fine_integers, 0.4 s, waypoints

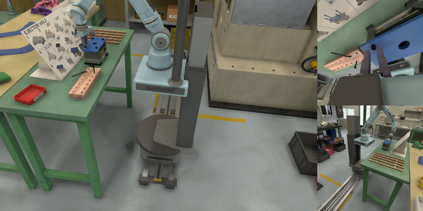R 526 35 962, 0 0 -100, -28 -96 0, 15. Base. Camera -92 1323 1597, 8 -77 -63, -99 -14 4
52621,3530,96230,-31075,4485,-60,1501,0,0,0

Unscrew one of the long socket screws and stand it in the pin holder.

52162,3585,95456,-31083,4505,-65,1500,1,-20,-1
